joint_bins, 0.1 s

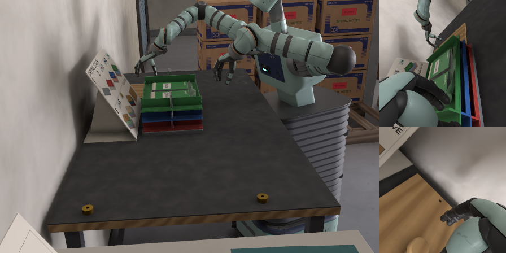R joints 130 92 -122 109 87 -65 93, 576 -387 911, 1 0 -100, 91 -41 1, 73, tips 13 -3 105, 17 81 106, 4 84 105. L joints 90 95 -52 119 142 -68 -12, 470 202 1022, 17 -6 -98, -25 96 -10, 28, tips 13 -19 104, 18 -59 105, 3 -59 105. Torso joints 138. Base. Camera 1120 1454 1444, -35 -85 -39, -92 39 -3

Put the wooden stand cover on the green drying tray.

127 127 128 127 128 128 129 233 128 127 127 128 128 128 128 127 128 128 128 128 128 128 128 128 87 128 128 128 128 128 128 128 128 128 128 128 128 128
